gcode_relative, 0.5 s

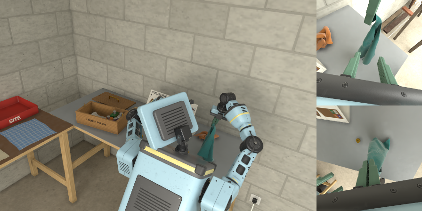R 542 -20 289, -2 25 -97, 35 -91 -24, 2. L 461 71 294, 39 -61 -69, -84 -55 0, 40. Base. Camera -804 -409 1137, 75 45 -48, 54 -84 6

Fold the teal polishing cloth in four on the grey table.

T1 G91 G1 X-0.1 Y-13.3 Z37.7 A-3.6 B-18.2 C-1.7 S2.8
T2 G91 G1 X-10.1 Y25.2 Z-13.6 A-5.0 B-3.4 C0.3 S43.1
